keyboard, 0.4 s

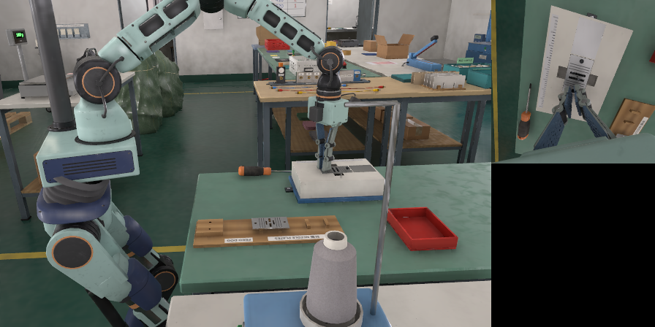R 210 398 1027, -1 100 1, 53 1 -85, 8. Base. Camera 480, -1 36 93, 100 2 0

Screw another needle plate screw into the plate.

> r1 s1 e23 z15
